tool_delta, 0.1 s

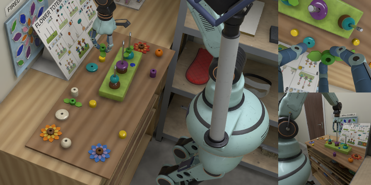R -58 1166 1297, -2 100 -3, -42 -4 -91, 41, tips 0 -45 147, 20 8 150, -18 7 150. Base. Camera 1378, 6 74 67, 100 -8 0

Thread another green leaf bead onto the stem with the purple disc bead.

R535470465499500531485t500500500i487498496m513499496
